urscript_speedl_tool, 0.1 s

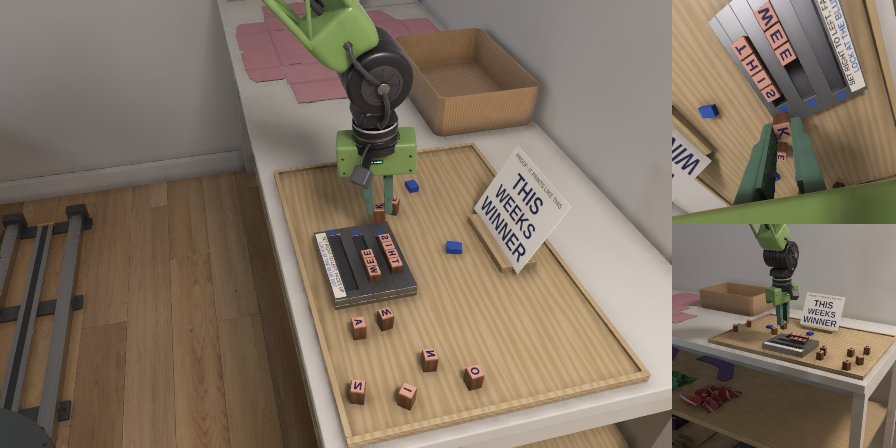R 64 583 707, 8 100 2, -100 8 4, 17. Camera 651, 0 65 76, 100 1 0

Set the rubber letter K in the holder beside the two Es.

speedl(in_tool([0.109, 0.083, 0.013, 0.07, 0.01, -0.74]), a=5)
rq_move(228)
